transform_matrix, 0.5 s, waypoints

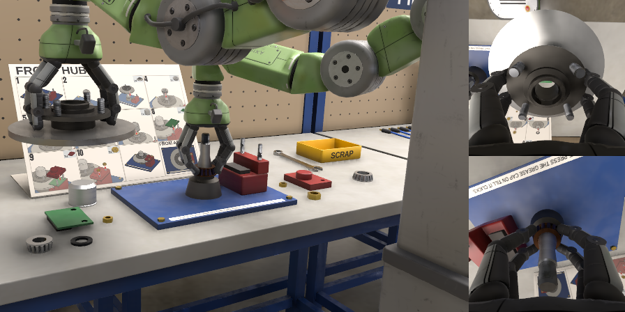R 527 5 74, 0 0 -100, 27 96 0, 31, tips 19 -23 146, 18 24 146, -18 24 146, -18 -23 146. L 453 308 209, 0 0 -100, 2 100 0, 102, tips 19 60 147, 18 -58 147, -18 -57 147, -18 57 147. Base. Camera -394 571 364, 80 -56 -24, -56 -83 5
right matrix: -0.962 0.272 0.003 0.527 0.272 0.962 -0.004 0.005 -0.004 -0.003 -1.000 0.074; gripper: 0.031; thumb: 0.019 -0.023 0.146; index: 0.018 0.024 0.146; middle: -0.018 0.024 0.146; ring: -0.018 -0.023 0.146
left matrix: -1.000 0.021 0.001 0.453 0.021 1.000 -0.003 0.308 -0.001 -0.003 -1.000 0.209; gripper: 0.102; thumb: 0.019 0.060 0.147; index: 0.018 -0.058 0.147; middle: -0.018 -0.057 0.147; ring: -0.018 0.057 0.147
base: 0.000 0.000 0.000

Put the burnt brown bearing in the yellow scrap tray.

right matrix: -0.962 0.272 0.005 0.526 0.272 0.962 -0.003 0.004 -0.006 -0.001 -1.000 0.147; gripper: 0.016; thumb: 0.018 -0.011 0.142; index: 0.018 0.006 0.140; middle: -0.018 0.006 0.140; ring: -0.018 -0.006 0.140
left matrix: -1.000 0.021 0.004 0.452 0.021 1.000 -0.003 0.307 -0.004 -0.003 -1.000 0.220; gripper: 0.086; thumb: 0.019 0.011 0.142; index: 0.018 0.013 0.128; middle: -0.018 0.013 0.128; ring: -0.018 -0.013 0.128
